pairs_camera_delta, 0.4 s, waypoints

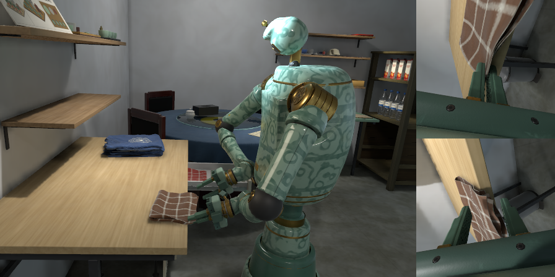R -24 227 1352, -89 45 9, 46 86 23, 45. L -60 297 1155, -95 30 6, 31 91 26, 5. Base. Camera 1397, 5 -96 -26

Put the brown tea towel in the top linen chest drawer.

R: position x=+1 y=-39 z=-12 rotation rx=+0.5 ry=+2.7 rz=-10.2 grip=-7 | L: position x=+1 y=+3 z=+0 rotation rx=+0.0 ry=+0.4 rz=-0.8 grip=-4
